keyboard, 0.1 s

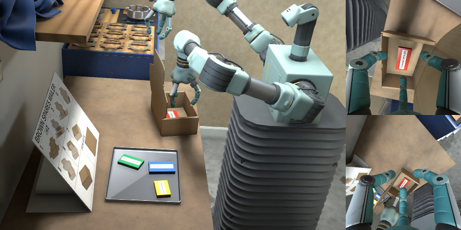R -19 627 1679, -25 96 -7, 93 26 24, 47, tips 0 -29 147, 29 17 147, -28 16 147. L 94 805 1443, -1 100 0, -59 0 -81, 80, tips 0 48 147, 42 -24 147, -41 -24 147. Base. Camera 1787, 4 52 85, 100 -8 0

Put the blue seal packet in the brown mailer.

R> x10 thumb 0 2 0 index -1 -1 0 middle 2 -1 0 L> d7 f1 s25 q4
